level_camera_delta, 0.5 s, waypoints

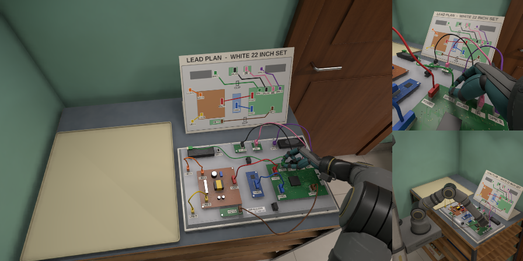R 304 698 370, -64 77 1, -14 -13 98, 0, tips 15 31 103, 14 50 105, 5 38 53. Base. Camera 1601, 0 81 59, 100 0 0

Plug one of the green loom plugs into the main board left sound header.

R499511498505497500499t503530484i506470483m500500500 B501500500
